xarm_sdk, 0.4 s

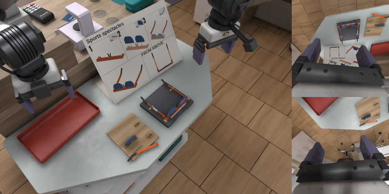R 404 -491 347, 0 0 -100, 0 100 0, 94. L 449 -15 340, 0 0 -100, 0 -100 0, 94. Base. Camera 824 -410 807, -54 25 -80, 44 90 -2
right.set_servo_cartesian([404.5, -490.6, 346.9, 180.0, 0.1, -180.0])
right.set_gripper_position(850)
left.set_servo_cartesian([448.5, -15.3, 339.8, -179.9, 0.1, 0.0])
left.set_gripper_position(850)
base.move(0.0, 0.0, 0.0)

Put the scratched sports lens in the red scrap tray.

right.set_servo_cartesian([404.5, -490.6, 347.0, 180.1, 0.0, -180.0])
left.set_servo_cartesian([448.5, -15.2, 340.0, -180.0, 0.0, 0.0])
base.move(75.4, 27.8, -8.4)
